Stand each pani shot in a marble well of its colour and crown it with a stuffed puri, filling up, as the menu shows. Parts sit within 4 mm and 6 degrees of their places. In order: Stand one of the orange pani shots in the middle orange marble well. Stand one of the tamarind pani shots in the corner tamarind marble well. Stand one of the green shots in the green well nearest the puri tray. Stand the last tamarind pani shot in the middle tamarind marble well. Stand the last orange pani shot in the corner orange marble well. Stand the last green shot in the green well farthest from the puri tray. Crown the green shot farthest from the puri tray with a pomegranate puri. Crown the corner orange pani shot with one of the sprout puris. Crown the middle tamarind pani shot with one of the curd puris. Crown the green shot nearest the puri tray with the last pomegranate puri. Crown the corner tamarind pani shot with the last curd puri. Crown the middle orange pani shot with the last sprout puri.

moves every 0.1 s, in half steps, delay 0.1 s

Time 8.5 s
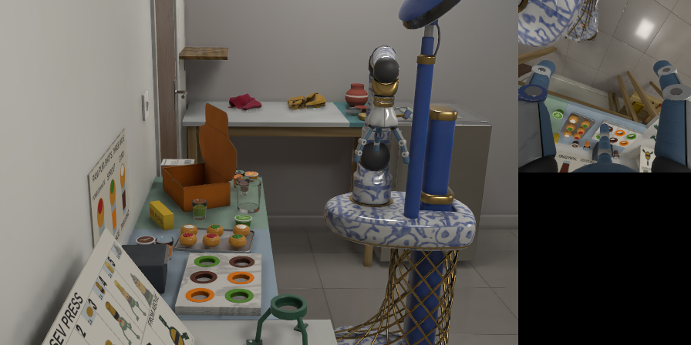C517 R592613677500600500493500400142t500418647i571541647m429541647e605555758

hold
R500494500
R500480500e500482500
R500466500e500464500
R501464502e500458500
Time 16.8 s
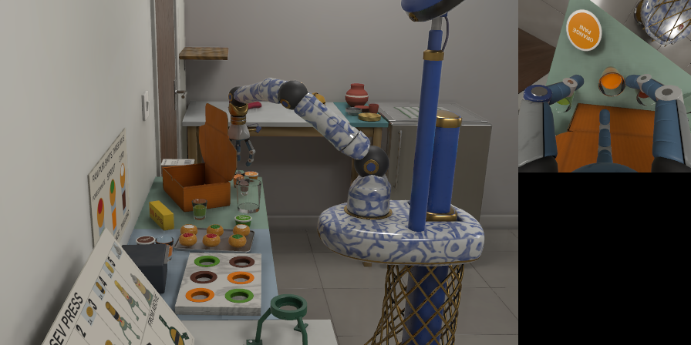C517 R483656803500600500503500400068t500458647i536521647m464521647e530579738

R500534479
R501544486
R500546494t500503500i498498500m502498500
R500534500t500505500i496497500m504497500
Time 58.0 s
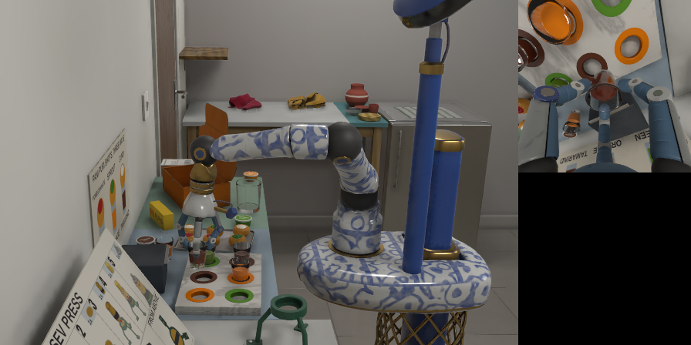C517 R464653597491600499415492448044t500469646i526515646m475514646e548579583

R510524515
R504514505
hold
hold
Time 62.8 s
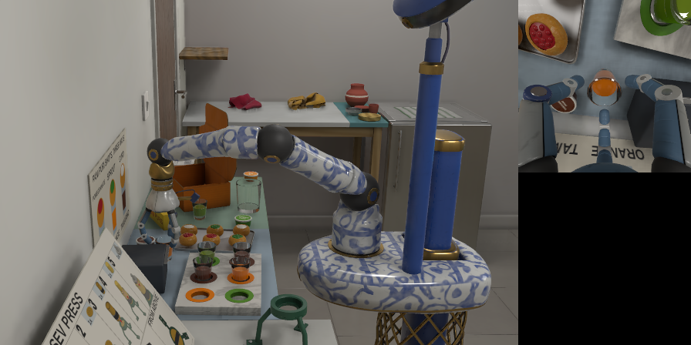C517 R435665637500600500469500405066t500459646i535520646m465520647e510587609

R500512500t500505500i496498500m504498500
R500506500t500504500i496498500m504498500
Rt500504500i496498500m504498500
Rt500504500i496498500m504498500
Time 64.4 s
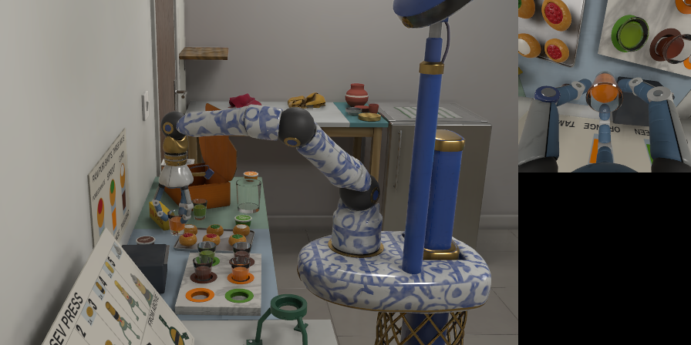C517 R448644630499600500471500404044t500470646i526515646m474515646e523575605

R544498407502498499500
R532500399e544504459
R526500396e535512462
R526500396e532512467
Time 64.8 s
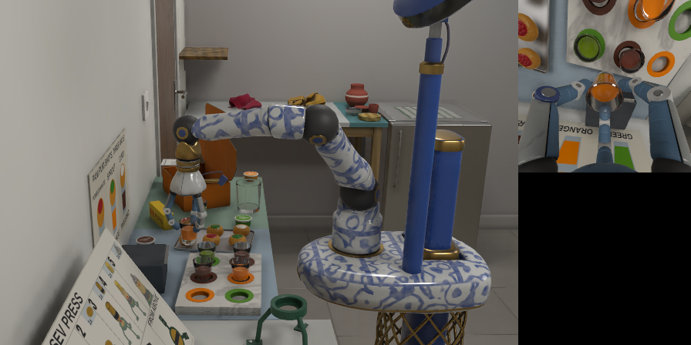C517 R457643609499600501472500404044t500470646i526515646m474515646e536572597

R526502398499502498500e531512468
R527512400e528516468
R525528407499502498500e524520469
R521546424497504500500e518524469
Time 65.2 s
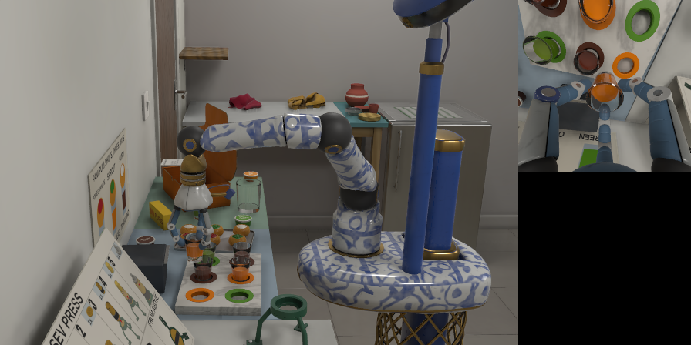C517 R462645587500600501471501404044t500470646i526515646m474515646e543575589

R515558447
R508548472
R504532489500500500500
R502514499
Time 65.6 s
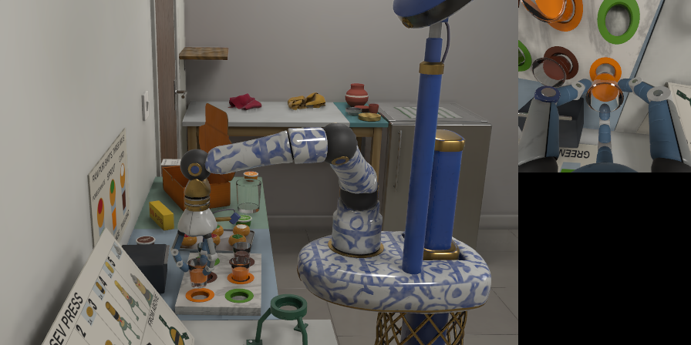C517 R465656576500600500469500405044t500470646i526515646m474515646e545580584

hold
hold
hold
R500500500
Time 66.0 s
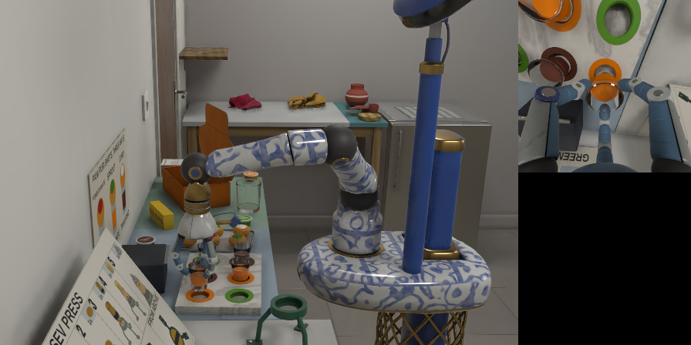C517 R465658576500600500469500405044t500470646i526515646m474515646e545581583

R500504500
R503516500
R503524500
R502528499
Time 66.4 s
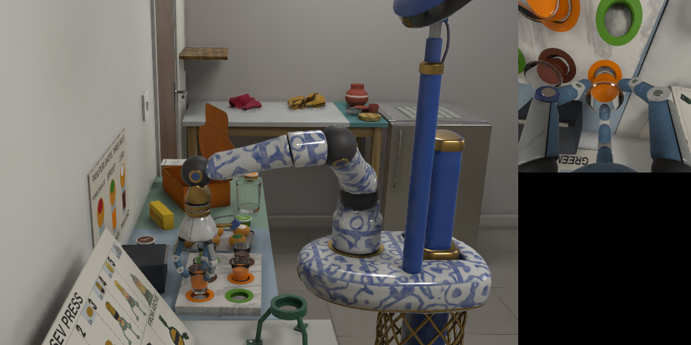C517 R466660576500600500469500405044t500470646i526515646m474515646e545581583

R500524500i490494496m510493496
R500518500
R500510500t500505498i494497498m505496498
R500506500t500501500i499500500m501500500
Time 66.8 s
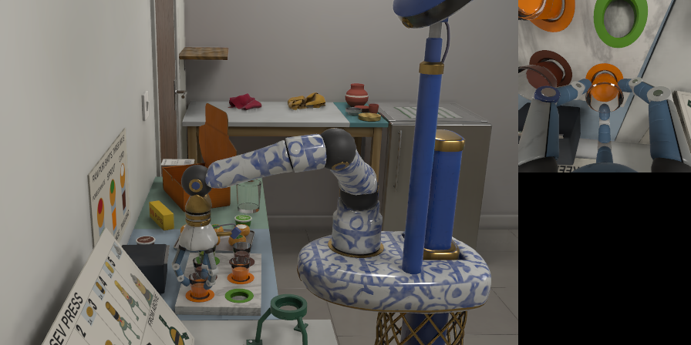C517 R466665576500600500469500405044t500470646i526515646m474515646e545583582

Rt500499500i501500500m500501500e502506496
R501502502t500498500i502500500m499501500
R500504500t500498500i502501500m498501500
Rt500497500i502501500m498501500
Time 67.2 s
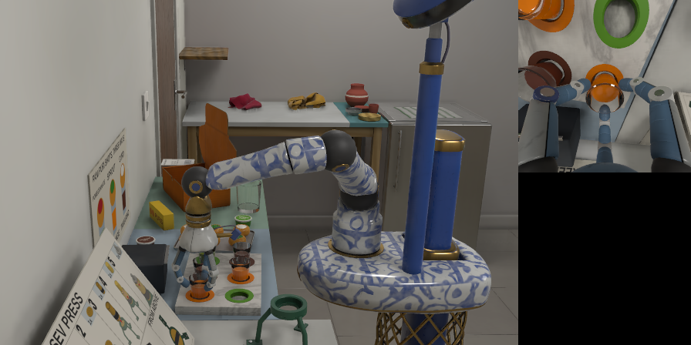C517 R466666576500600500469500405047t500468646i528516646m473516646e545584581

Rt500492500i507504500m493504500
Rt500491500i508504500m492505500
Rm493504500
R500492503
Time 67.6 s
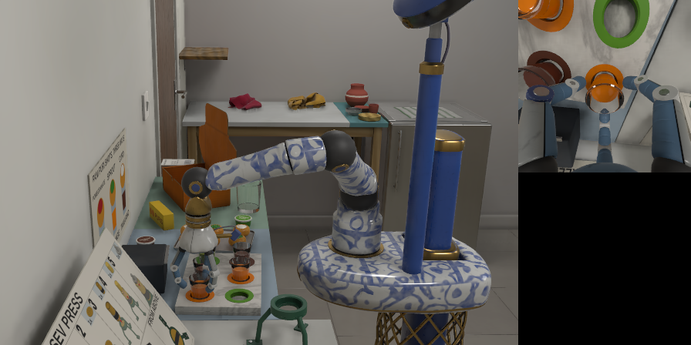C517 R466666576500600500469500405063t500460647i534520647m466520647e545584581

R500476503
R500460513
R498450541
R495454571e498470525
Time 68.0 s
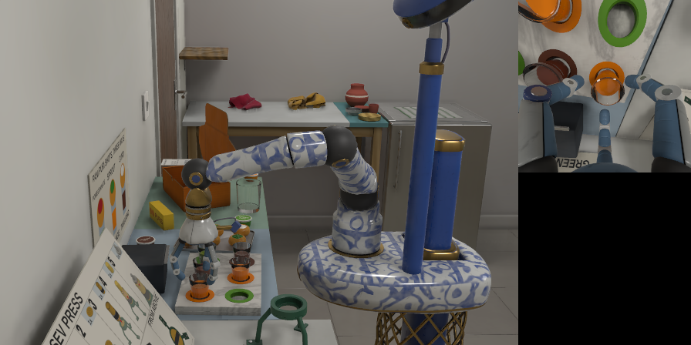C517 R466660578500600500469500405067t500458646i536520646m464521646e545581583

R492476592e492476525
R492494602e485478526
R494500606e479480528
R492500607e476482531
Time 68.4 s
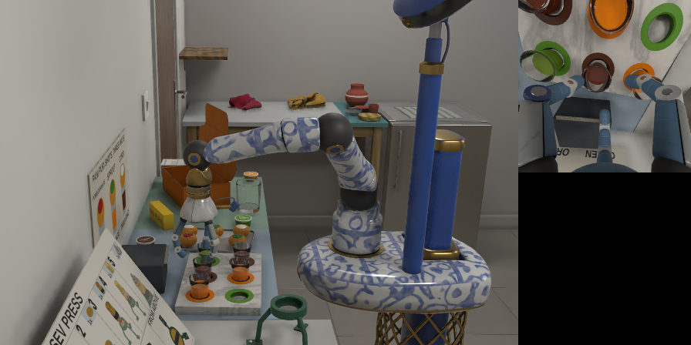C517 R464655599500600500469500405067t500458646i536520646m464521646e544575589

R491500606e472486532
R492500604e471488533
R494498606e469490535
R491498606e465494536
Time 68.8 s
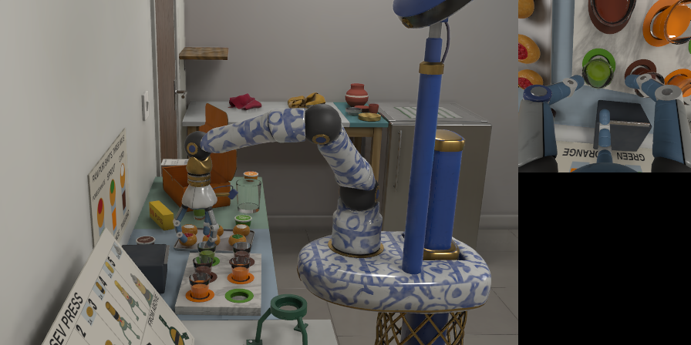C517 R462655622500600500469500405067t500458646i536520646m464521646e538571596

R489500607e460496540
R489500607e460498542
R491500606e458500544
R491498606e457504545
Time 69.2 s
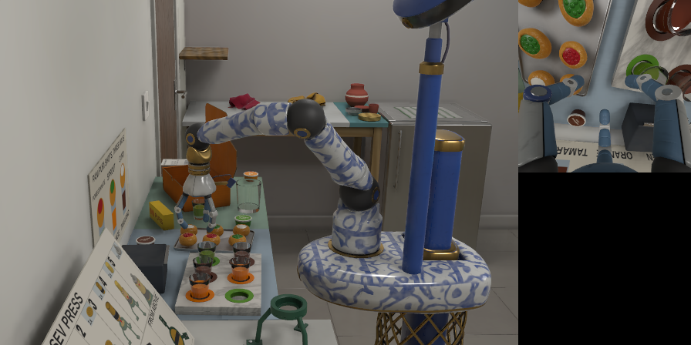C517 R460655646500600500469500405067t500458646i536520646m464521646e529570606

R489498607e455506549
R488500605e456510553
R489500607e456512556
R491498606e459514559
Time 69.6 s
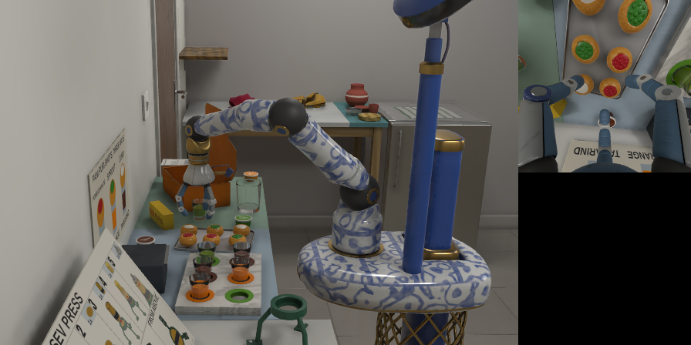C517 R458655670501600500469500405067t500458646i536520646m464521646e519572617

R491500603e461518562
R489500604e462520567
R489500604e465522570
R491500606e468526573
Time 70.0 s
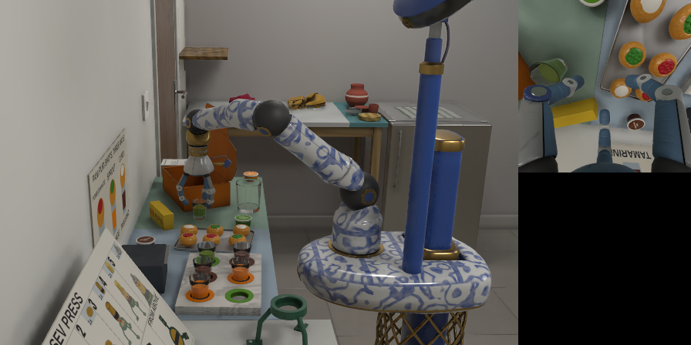C517 R455655693501600500469500405067t500458646i536520646m464521646e509576632

R491506603e470532576
R490510593e476532571
R494514563e484526548
R496514535
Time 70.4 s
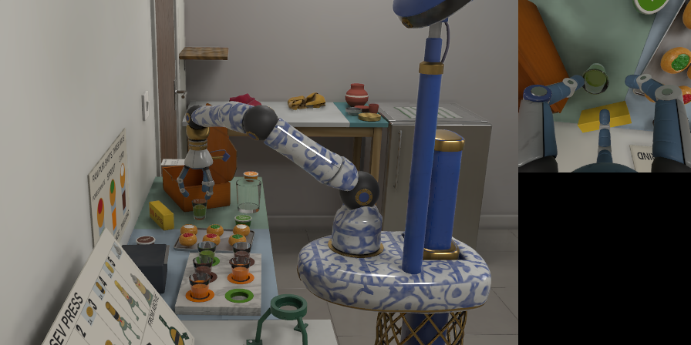C517 R454657714501600499469500405067t500458646i536520646m464521646e503583649

R498508513
hold
R500498500501500502500
hold
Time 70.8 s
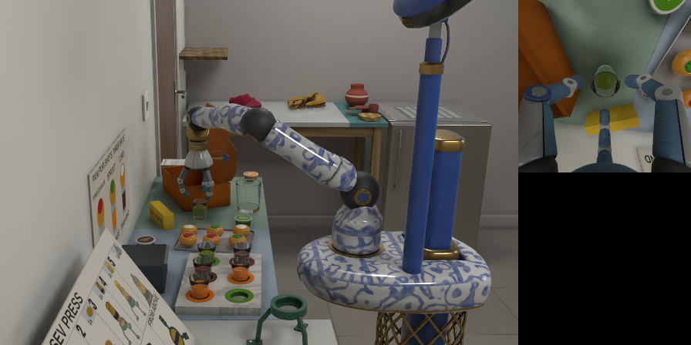C517 R453658717500600500469500405067t500458646i536520646m464521646e501585652

R500504500
R500516497
R500526497
R499532498
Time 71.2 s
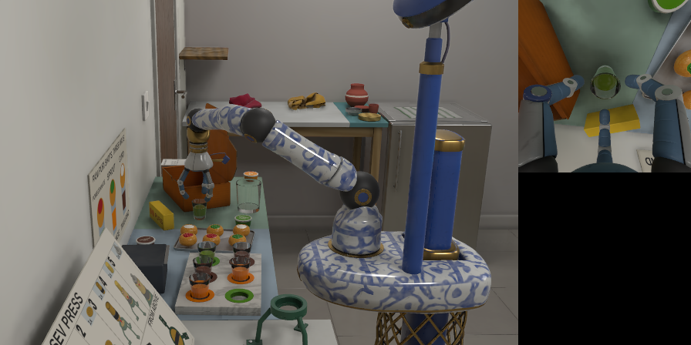C517 R453661717500600500469500405067t500458646i536520646m464521646e501585652

R500530500t500504500i496498500m504498500
R500524500t500505500
R500518500i496498500m504497500
R500512500t500505500i496498500m504497500
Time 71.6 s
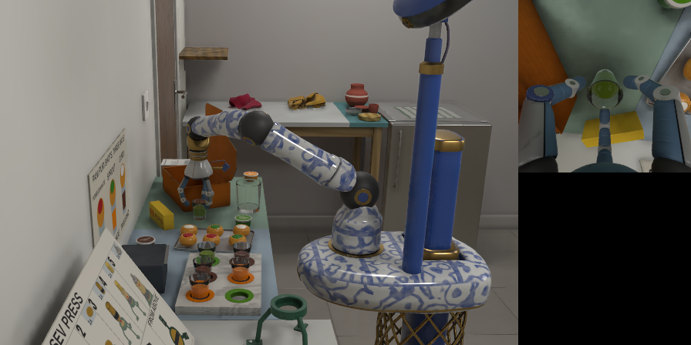C517 R453667717500600500469500405061t500462647i533519647m467519647e500587652

Rt500505500i496498500m504497500
Rt500505500i496498500m504498500
Rt500505500i496498500m504498500
R500500500t500505500i496498500m504498500
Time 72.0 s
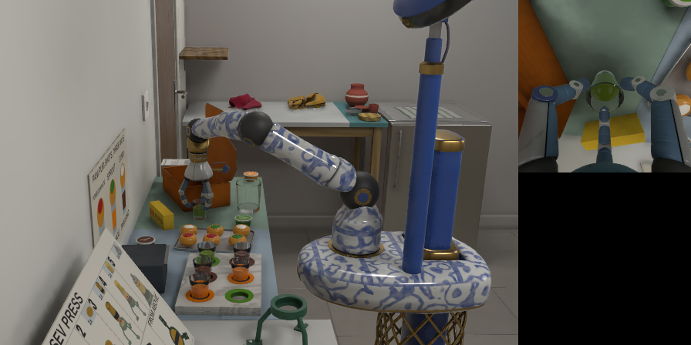C517 R453668717500600500469500405050t500468646i529517647m471517646e500588652

Rt500505500i496498500m504498500
Rt500499500i500499500m504498500
Rt500502499i497498499m503498499
R500490500t500506498i492495497m507496497
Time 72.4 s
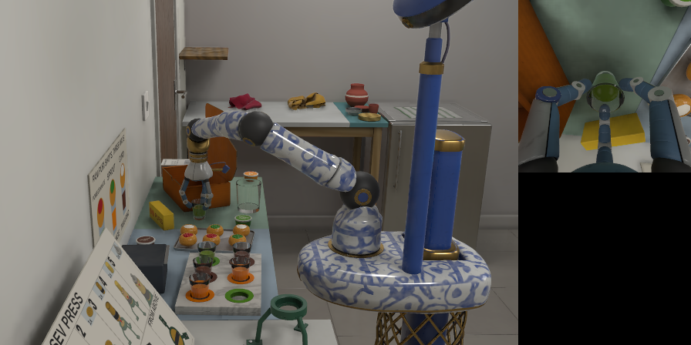C517 R453668717500600500469500405046t500469647i528516647m474515647e500588652

R500476500t500510497i488493496m510494496
R503452495t500510497i488493496m510494496
R507426486e517472486
R510418465e522464470
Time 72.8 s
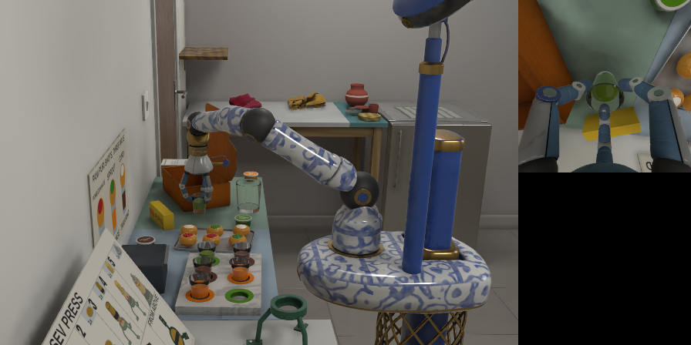C517 R453660716500600500469500405044t500471646i527515646m474514646e501585652

R513420444e532456457
R521440424e538454440
R525468410e541458428
R526488398e545462424
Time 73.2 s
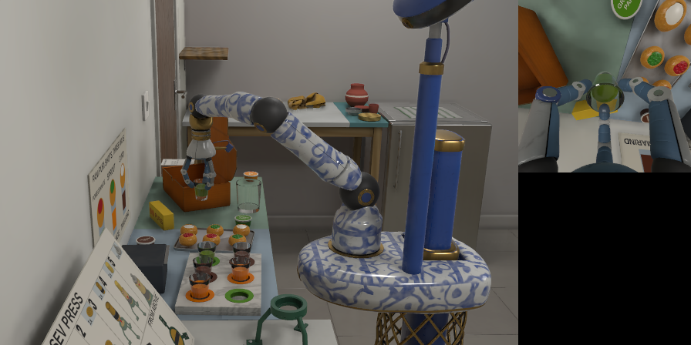C517 R457646702499600500469500405043t500471646i527515646m474514646e508576642

R526498396e548468427
R528500397e552472432
R528500397e553476436
R526500396e555480442
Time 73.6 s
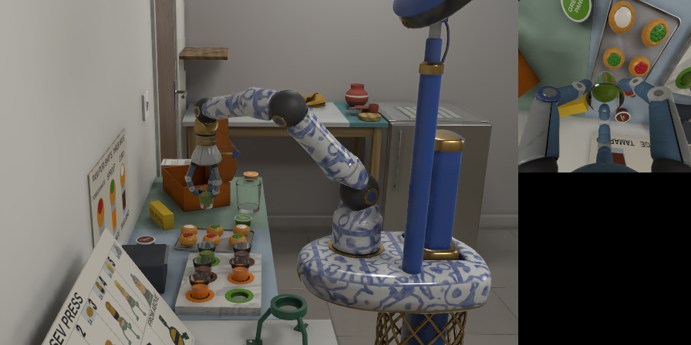C517 R463645680499600501469501405043t500471646i527516646m474514646e519568625

R526500396499500498500e558482445
R529500396e558486448
R528500397e559488452
R526500398e556494457
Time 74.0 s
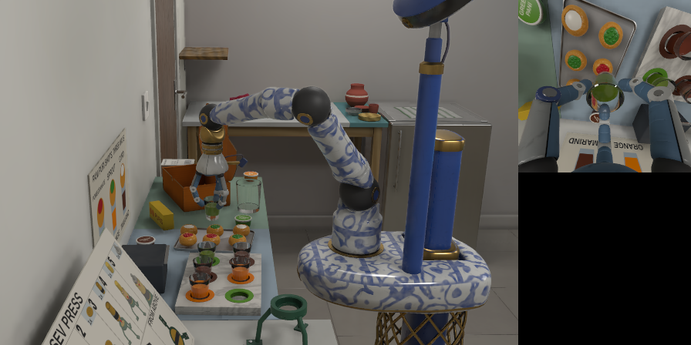C517 R469645657499600501469501405043t500471646i527516646m474514646e533564612

R526500396e557496459
R526500396e554500461
R528500397e552504463
R526498398499500498500e549506465
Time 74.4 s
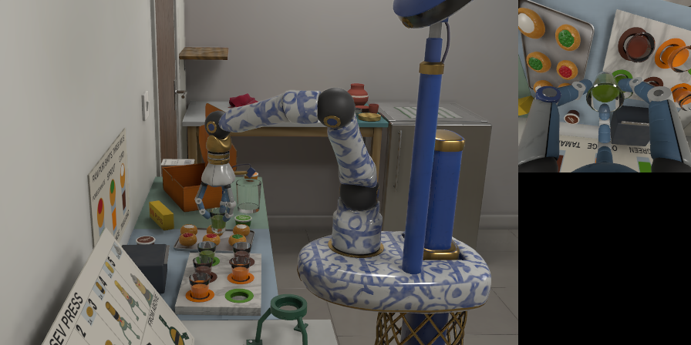C517 R475645633499600501469501405043t500471646i527516646m474514646e546563602

R526500398e546508468
R526500398e545512469
R526498398e543514471
R528498397e540516473
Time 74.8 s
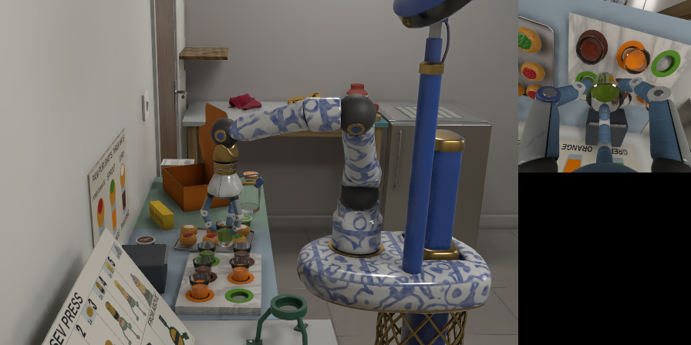C517 R480645611499600501469501405043t500471646i527516646m474514646e557565595

R528500397e537516476
R527508400e530520474
R526518401e526524472
R522536418e518526472
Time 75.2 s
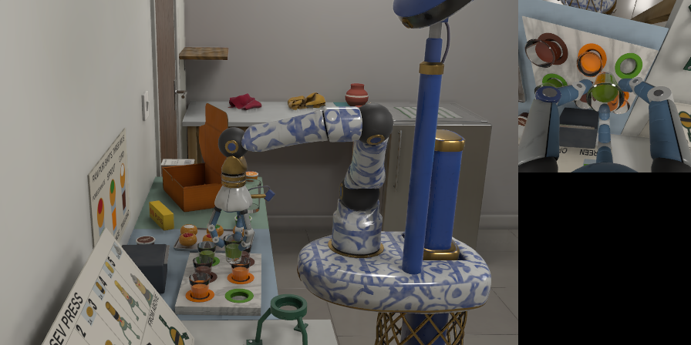C517 R487646588500600501469501405043t500471646i527516646m474514646e566569588

R516552439e509526474
R508548464e501522480
R504534486e498514489
R502518499
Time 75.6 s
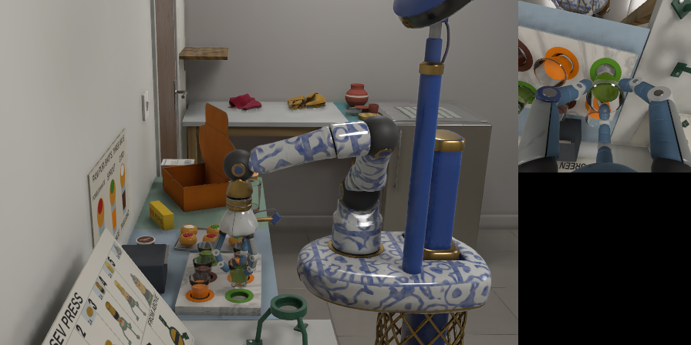C517 R490656576500600501469501405043t500471646i527516646m474514646e569575582

hold
hold
hold
hold
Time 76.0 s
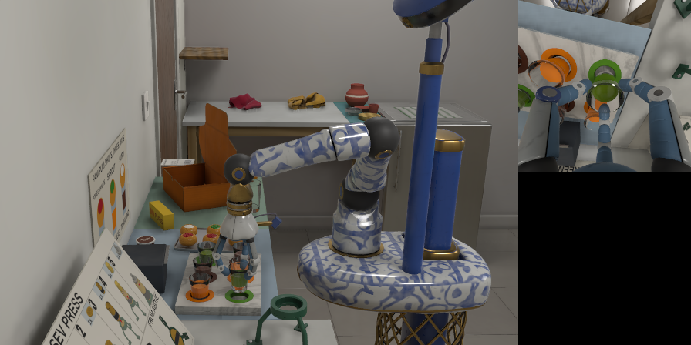C517 R490658576500600500469500405043t500471646i527516646m474514646e569576582

R498512501
R498524501
R500528500
R501526502
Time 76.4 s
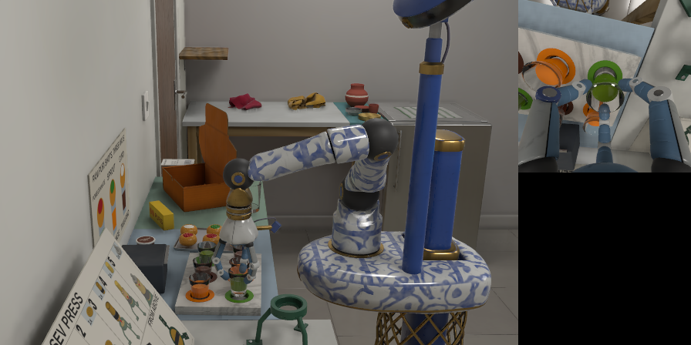C517 R489661576500600500469500405043t500471646i527516646m474514646e568576581

R501520502
R500514500t500507498i492495497m508496497
R500508500t500502499i497498499m503499499
R500504500t500499500i501500500m499500500
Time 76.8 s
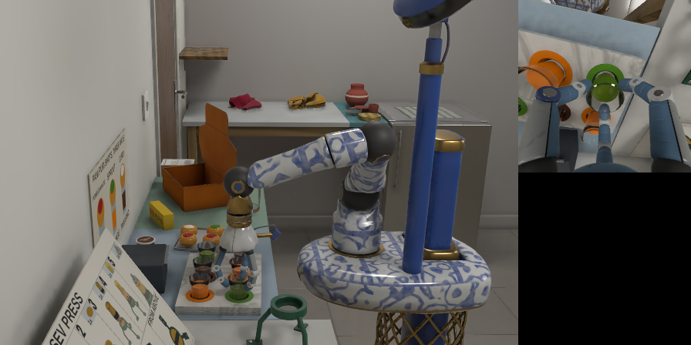C517 R490665576500600500469500405044t500471646i527516646m474515646e567578580

Rt500498500i501501500m499501500
R500504500t500498500i502501500m498501500
Rt500498500i502501500m498501500
Rt500494500i505503500m495503500
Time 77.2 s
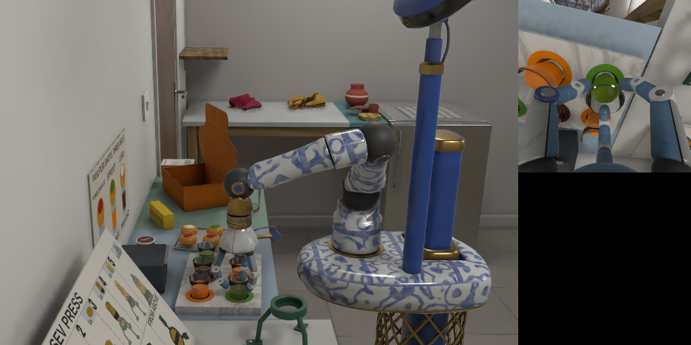C517 R490666576500600500469500405048t500469646i529517646m472516646e567578580

Rt500490500i508505500m492505500
Rt500491500i506504500
R500498500t500499500i501500500m499501500
R500484500t500499500i501500500m499501500e503498500
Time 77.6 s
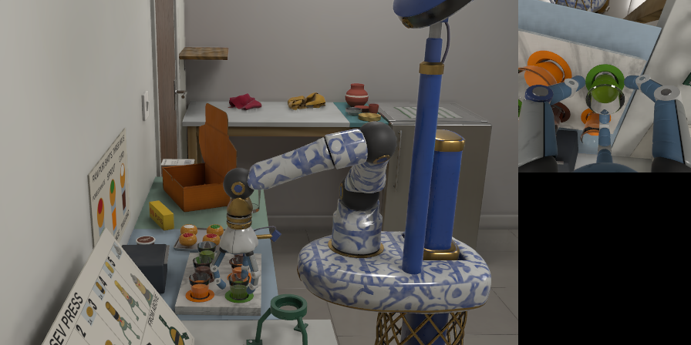C517 R490666576500600500469500405065t500459647i535521647m465520646e567578580

R500466503e505492506
R495456512e500486513
R488456526500502500500e495482515
R478468545500506500500e482484516
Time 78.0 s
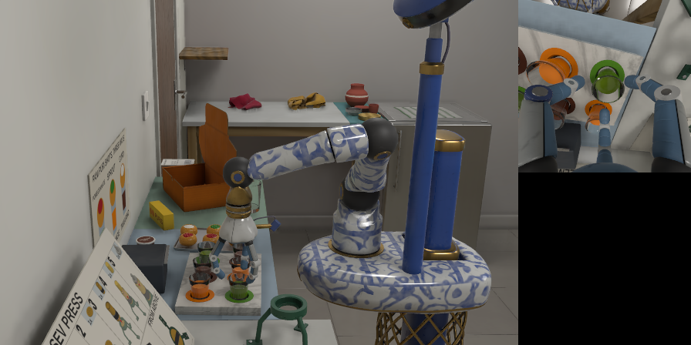C517 R489659578500600500469500405065t500459647i535520647m465520646e568576581

R470482563500508500500m499500500e471488515
R460492582500510500500e456492514
R456498593500512500500e448494516
R453500599500516500500e441496517
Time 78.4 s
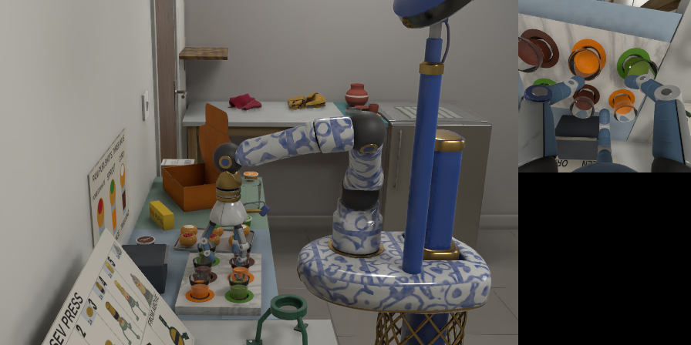C517 R481655593500600500462500407065t500459647i536520647m465520646e562573585

R453500599500516500500e438498519
R453500599503516500500e436502521
R454500597503516500500e436506524
R454498597501518502500e434508528
